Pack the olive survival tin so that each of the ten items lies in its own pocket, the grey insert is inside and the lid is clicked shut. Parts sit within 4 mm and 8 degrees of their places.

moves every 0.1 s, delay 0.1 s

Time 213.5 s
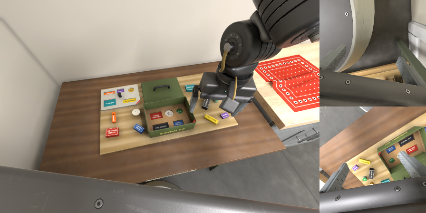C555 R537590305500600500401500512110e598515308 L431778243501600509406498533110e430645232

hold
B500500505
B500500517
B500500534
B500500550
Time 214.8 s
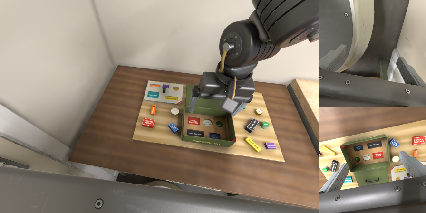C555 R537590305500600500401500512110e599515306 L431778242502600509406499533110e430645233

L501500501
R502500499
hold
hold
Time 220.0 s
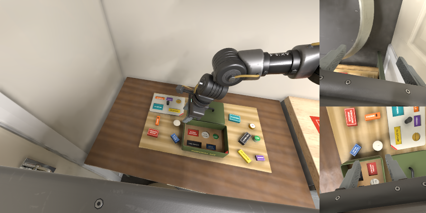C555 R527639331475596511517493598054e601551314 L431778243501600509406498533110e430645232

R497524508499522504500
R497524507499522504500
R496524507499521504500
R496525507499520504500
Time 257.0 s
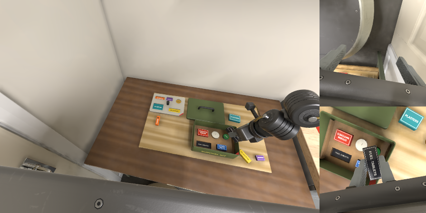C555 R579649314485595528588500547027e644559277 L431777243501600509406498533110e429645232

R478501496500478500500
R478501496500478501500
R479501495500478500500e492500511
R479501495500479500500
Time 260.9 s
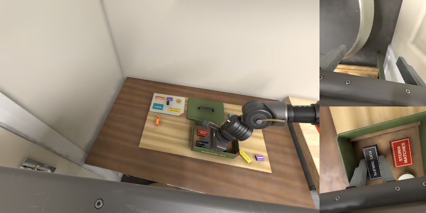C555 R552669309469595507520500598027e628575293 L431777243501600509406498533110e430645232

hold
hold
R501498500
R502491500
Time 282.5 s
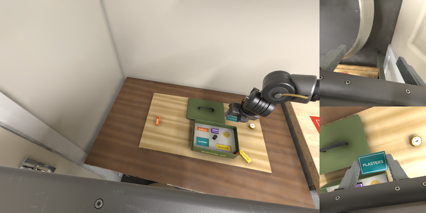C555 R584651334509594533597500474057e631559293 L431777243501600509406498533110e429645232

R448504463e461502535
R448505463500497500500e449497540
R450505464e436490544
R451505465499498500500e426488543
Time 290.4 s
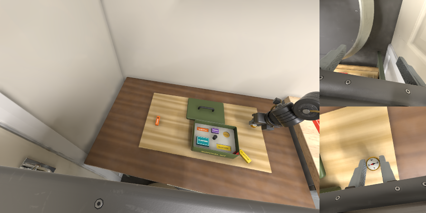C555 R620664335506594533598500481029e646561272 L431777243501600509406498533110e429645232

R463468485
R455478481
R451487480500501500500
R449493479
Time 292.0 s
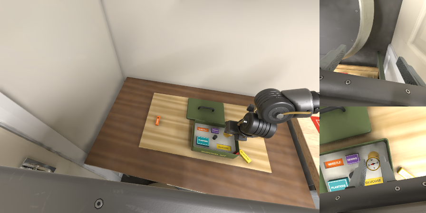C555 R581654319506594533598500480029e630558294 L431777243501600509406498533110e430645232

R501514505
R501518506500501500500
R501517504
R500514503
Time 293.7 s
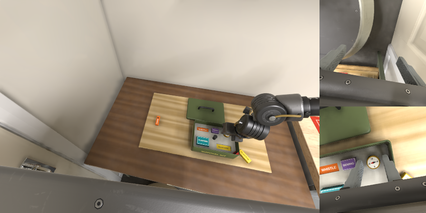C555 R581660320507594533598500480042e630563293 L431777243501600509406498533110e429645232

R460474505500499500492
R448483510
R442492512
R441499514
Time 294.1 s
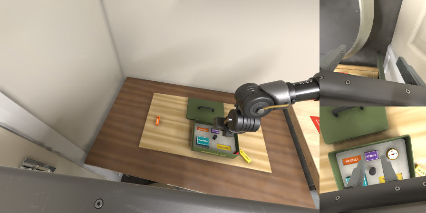C555 R566652322506594533598500480034e618556305 L431777243501600509406498533110e429645231

R441501514
R440503514e430495525
R439503514e429489522
R439503515e432492515
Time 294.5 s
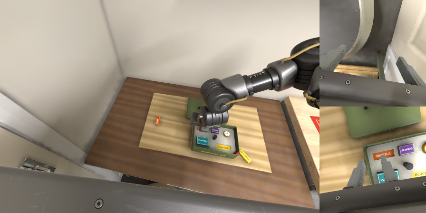C555 R540653328506594533598500480034e585555319 L431777243501600509406498533110e429645232

R441504515
R441503514
R442504514500499500500
R441505514
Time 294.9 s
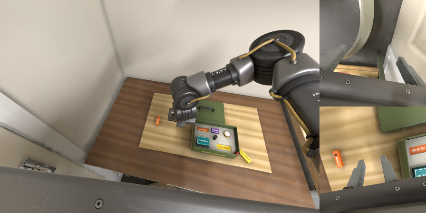C555 R517654334507594533598500480034e563556321 L431777243501600509406498533110e429645232

R443509515
R447514515501500500500
R460517513
R477519509
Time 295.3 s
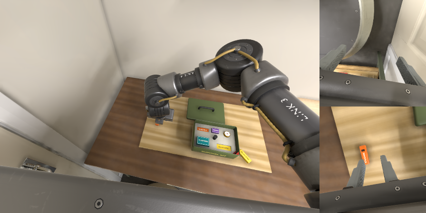C555 R500658339507594533598499481034e549560320 L431778243502600509406499533110e430645232

R491515505
R498509502
hold
R500500500
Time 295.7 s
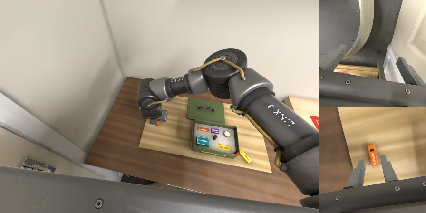C555 R495663341507594533598500481034e541565318 L431777243501600509406498533110e429645232

hold
R501501501
R501506502
R502512505
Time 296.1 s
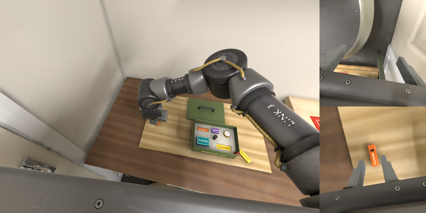C555 R495663341507594533598500481034e542565318 L431777243501600509406498533110e430645232

R502517507
R502519507e504519497
R502515505e506520497
R501510503e506517497
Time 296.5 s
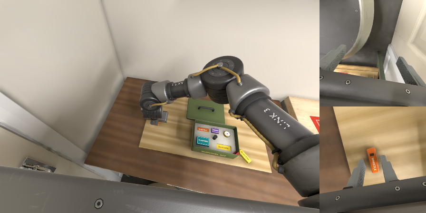C555 R496669343507594533598500481034e542570317 L431777243501600509406499533110e430645232

R501504502e504507499 Le501500502
hold
hold
R500499500500500500482
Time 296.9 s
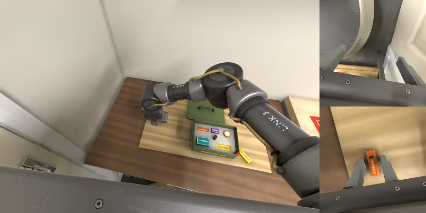C555 R496671344507594533598500481034e543574316 L431778243501600509406498533110e430645232

R500500500
hold
hold
hold
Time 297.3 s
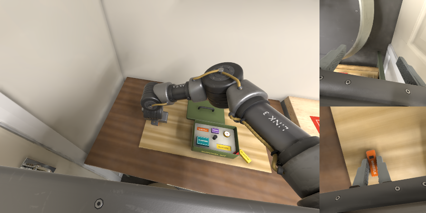C555 R496671344507594533598500481018e543574316 L431777243501600509406498533110e430645232

R500500499500500500497
hold
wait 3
R501492500500499500500
R503485500500497500500
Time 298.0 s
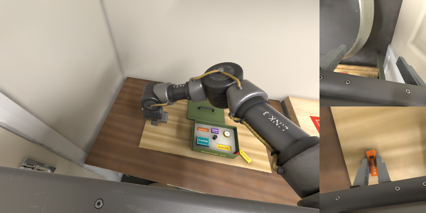C555 R496671344507594533598500481017e543574316 L431778243501600509406498533110e430645232

R508479499500491500500
R513479496500485500500
R520480495500481500500
R524483493500480500500
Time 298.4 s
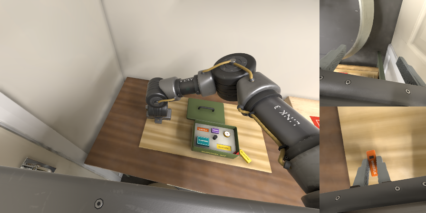C555 R499664343502594534600500494017e549569319 L431778243502600509406499533110e430645232

R527486493500479500500
R528488492500479500500
R528489492500479500500
R529490492500479500500
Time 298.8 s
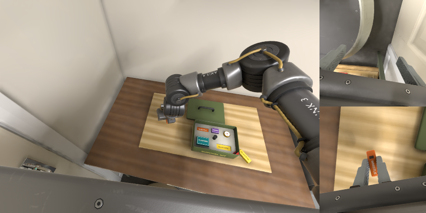C555 R509658340493594534598500522017e565562321 L431778243501600509406498533110e430645232

R529491492500479501500
R529493491499479500500e545487494
R529493491499479500500e543487492
R529493491500479500500e542488489
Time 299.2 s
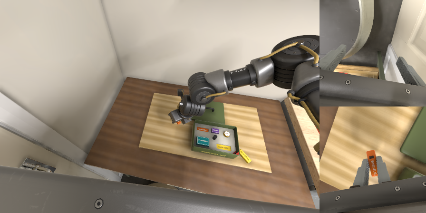C555 R520655337484594530588500548017e582557319 L431778243501600509406498533110e429645232

R529493491500480500500
R530493491500479500500
R530493491500479500500
R530493491500479500500
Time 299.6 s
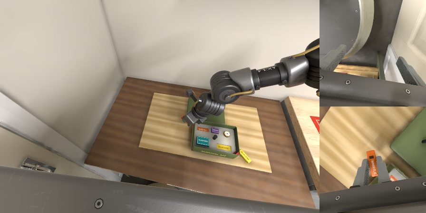C555 R533652333476594524569499572017e602552313 L431777243501600509406498533110e429645231

R530493491500479500500
R530495491500479500500
R530496490500479500500
R530499490499479500500
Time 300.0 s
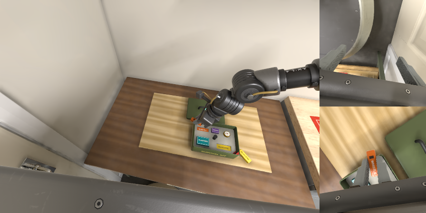C555 R544650330470594517547499588017e616550306 L431777243501600509406498533110e429645231

R528504491499480500500e527506480
R524509493500482500500
R515512495500486500500
R506511498500490500500
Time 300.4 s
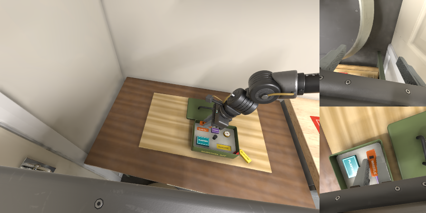C555 R553652327467594509526500596017e623551301 L431777243501600509406498533110e429645231

R501507499
hold
hold
hold
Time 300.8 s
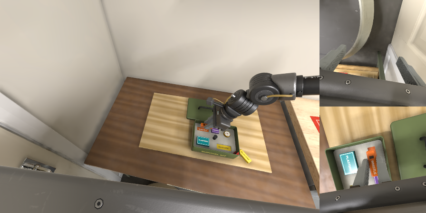C555 R554654326466594507520500598017e624553300 L431777243501600509406499533110e429645231

R498507500
R495514501
R494519501
R495518501
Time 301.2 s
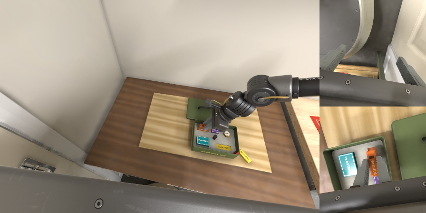C555 R553658327466594507520500598017e622556301 L431777243501600509406498533110e429645231

R498515500
R500512500
hold
hold
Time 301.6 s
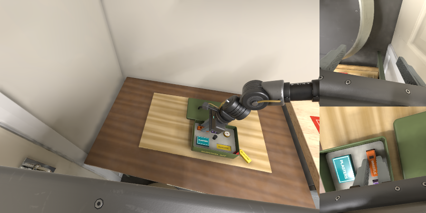C555 R552663327466594507520500598017e621560302 L431777243501600509406498533110e429645231

hold
R499500500500499500510
hold
R500500500
hold
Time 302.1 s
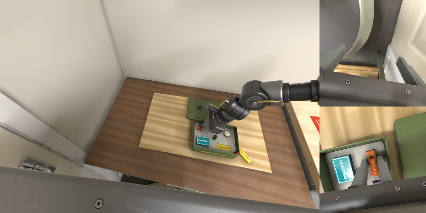C555 R552663327466594507519500598027e621560302 L431777243501600509406498533110e429645231

R501499500
R501491500
R504483498500501500500
R514476491500507499500
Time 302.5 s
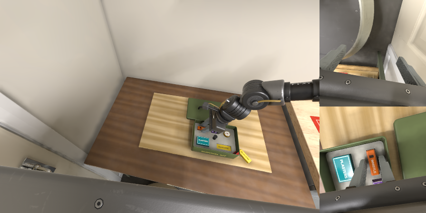C555 R553660327466594507520500598027e622558301 L431777243501600509406498533110e429645231

R526475483500513499511
R537480475500518499500
R543488469500520500500e543499454
R545494467499521500500e542504450
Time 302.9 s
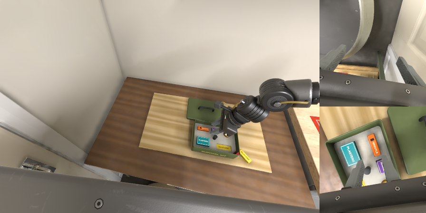C555 R563653320469594512536499593038e631553294 L431777243501600509406499533110e429645231

R545497466499521499500
R545497467499521499500
R545498465499521499500
R545501466499520499500e529506438
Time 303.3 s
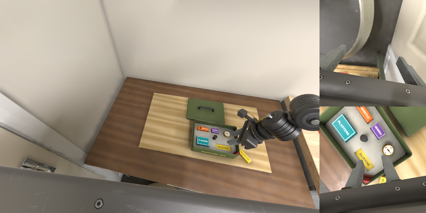C555 R580651307474595520561500580038e646555274 L431777243501600509406498533110e430645232

R543507468499520499500
R538517473499520499500
R531526480499519499500
R518527489500514499500
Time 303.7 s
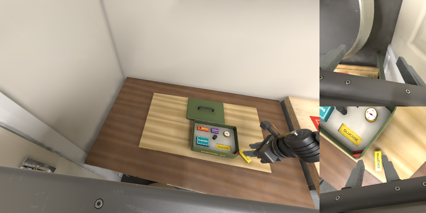C555 R595655296481595525580500561038e655557253 L431778243501600509406498533110e430645233

R508522497500509500500
R502513500500505500500
hold
hold
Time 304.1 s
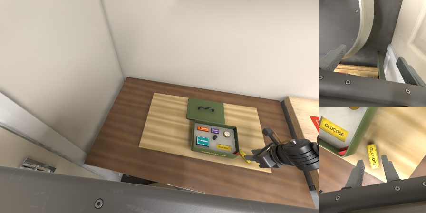C555 R599663294484595526586500551038e655561249 L431778243501600509406498533110e430645232

hold
hold
hold
R499506502
R498513503
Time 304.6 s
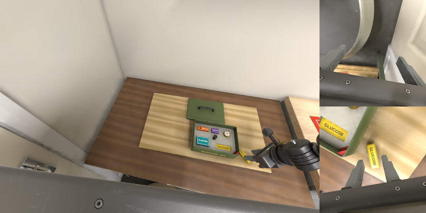C555 R599663294485595526586500551038e655561249 L431778243501600509406498533110e430645233

R498519504
R497519505
R498515504
R498510503
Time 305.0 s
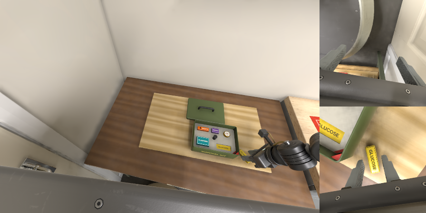C555 R598670296484595526586500551038e654565253 L431778243501600509406498533110e430645233

hold
hold
hold
R500500500500500500482
hold
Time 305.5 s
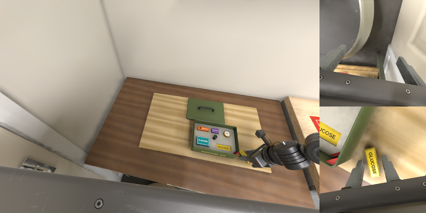C555 R598671296484595526586500551038e653566254 L431778243501600509406498533110e430645233

hold
hold
R500500500500500500497
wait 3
R500492500500499500500
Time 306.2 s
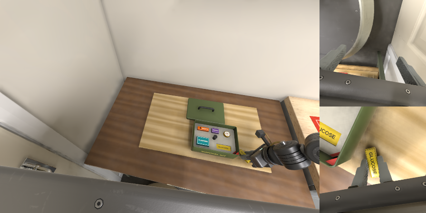C555 R598671296484595526586500551021e653566254 L431778243501600509406498533110e430645233

R499484499500497500500
R499475499500492500500
R499469499500486500500
R498465500500482500500
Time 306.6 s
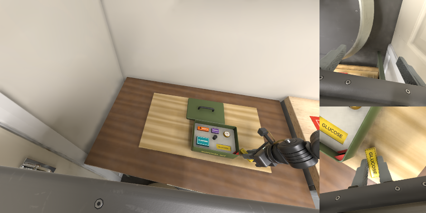C555 R598663296482595525581500559021e655562251 L431778243501600509406498533110e430645233

R497464500500480500500e504480493
R492465502500480500500e501481501
R487468504500479500500
R477478507500479500500
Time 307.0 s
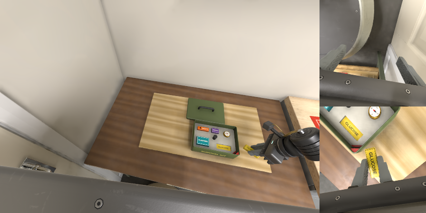C555 R595650297476595520563500578021e655555250 L431777243501600509406498533110e429645232

R471491510499479500500
R467504511499480500500
R467512512500480500500
R469515510500481500500
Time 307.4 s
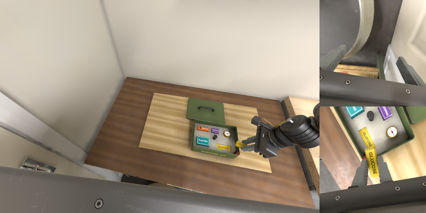C555 R585649300472595513542500591021e652554260 L431777243501600509406498533110e429645232

R472514509500483500500
R479511506500487500500
R486507504500491500500
R493504502500495500500e494500510
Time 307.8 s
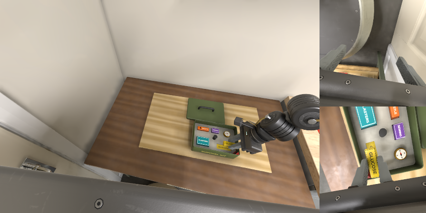C555 R576654303470595507522500597021e646558274 L431777243501600509406498533110e430645232

Re497499505
hold
hold
hold
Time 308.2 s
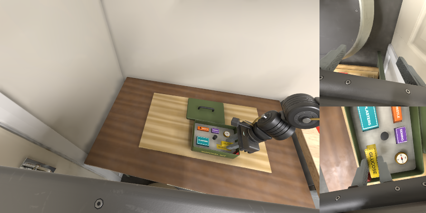C555 R574655303470595506519500598021e644558277 L431777243501600509406498533110e430645232

R498506500
R496514501
R495519501
R497518501
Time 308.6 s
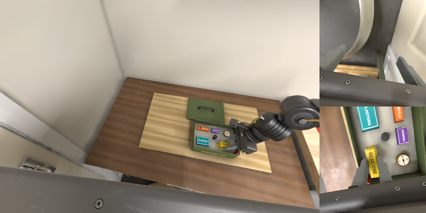C555 R573658304470595506520500598021e643560278 L431778243501600509406498533110e430645232

R498514501
R499511500
hold
hold
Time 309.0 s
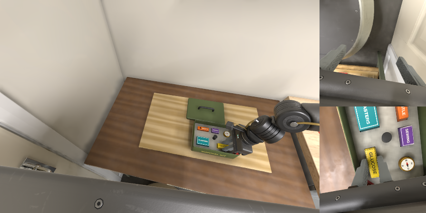C555 R573663304470595506519500598021e642564279 L431777243501600509406498533110e430645232

R500500500
hold
hold
R500500500500500501508
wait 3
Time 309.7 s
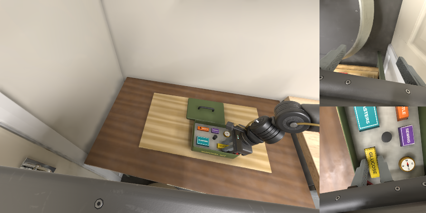C555 R573663304469595506520500598029e642564278 L431778243501600509406498533110e430645232

R500495499
R502487499
R502478507502500498500
R501472520504501496500e495478511
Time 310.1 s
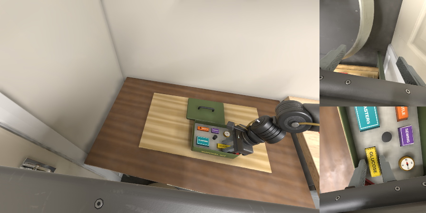C555 R573661303469595506519500598029e643563278 L431777243501600509406498533110e430645232

R497474536506501494496e486478523
R493483550507501492500e477483533
R490493558508501491500e470492538
R489499560509501491500e466497538
